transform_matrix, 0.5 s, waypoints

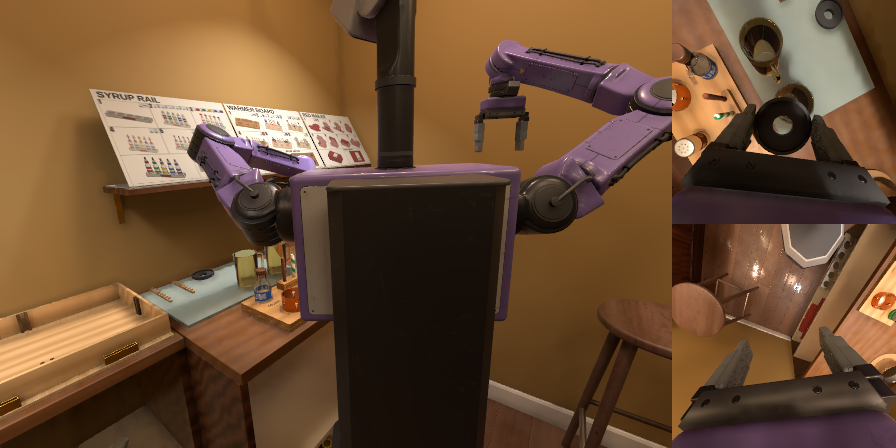R 379 -313 425, 0 0 -100, 0 100 0, 94. L 508 334 188, -13 39 -91, 94 33 0, 76. Base. Camera -479 62 428, 97 8 -23, 7 -100 -4
right matrix: -1.000 -0.001 0.000 0.379 -0.001 1.000 0.000 -0.313 0.000 0.000 -1.000 0.425; gripper: 0.094
left matrix: -0.300 0.945 -0.133 0.508 0.862 0.328 0.388 0.334 0.410 0.002 -0.912 0.188; gripper: 0.076
base: 0.000 0.000 0.000

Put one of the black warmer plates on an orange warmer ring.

right matrix: -1.000 -0.001 0.000 0.379 -0.001 1.000 0.002 -0.313 0.000 0.002 -1.000 0.424
left matrix: -0.464 0.861 -0.207 0.470 0.786 0.508 0.352 0.161 0.408 0.000 -0.913 0.135; gripper: 0.064
